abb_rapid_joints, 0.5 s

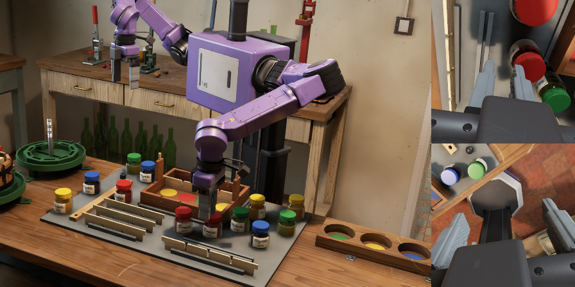R joints 148 40 54 117 101 96 -150, 400 -141 305, 0 0 -100, 0 -100 0, 94. L joints 130 62 31 97 -51 -78 -22, 498 401 100, -1 -1 -100, -91 -41 1, 23. Torso joints 744. Base. Camera 1350 1353 789, -63 -69 -36, -75 66 6
T_ROB_R: MoveAbsJ [148.2,40.4,54.4,117.0,101.3,96.2,-150.0], vmax, fine, tool0;
T_ROB_R: g_MoveTo 94.0;
T_ROB_L: MoveAbsJ [129.7,61.6,30.9,96.8,-50.8,-78.3,-21.7], vmax, fine, tool0;
T_ROB_L: g_MoveTo 23.2;
Set_torso [744.1];
Set_base [0.0,0.0,0.0];

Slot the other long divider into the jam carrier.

T_ROB_R: MoveAbsJ [148.3,40.5,54.3,117.1,101.3,96.3,-150.0], vmax, fine, tool0;
T_ROB_L: MoveAbsJ [117.1,55.3,36.2,72.1,-41.7,-78.9,-39.3], vmax, fine, tool0;
